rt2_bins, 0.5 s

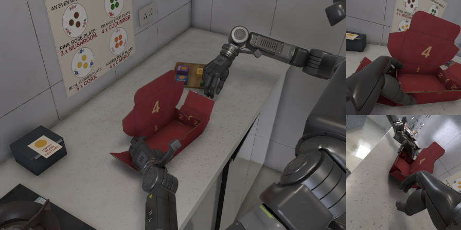R 473 -250 82, 3 20 -98, 13 97 21, 32, tips 15 24 124, 24 70 125, 6 70 125, -10 40 66, -21 39 59. L 491 84 52, 19 -81 -55, -97 -8 -22, 88, tips 15 4 125, 21 -97 126, 8 -101 125, -14 -100 120, -28 -95 107. Base. Camera 14 676 777, 45 -65 -62, -82 -57 0

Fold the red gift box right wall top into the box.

0 129 129 120 128 129 128 170 128 128 128 128 128 128 128 128 128 128 128 128 128 128 128 128 128 128 128 128 128 23 128 129 128 128 127 128 128 128 128 128 128 128 128 128 128 128 128 128
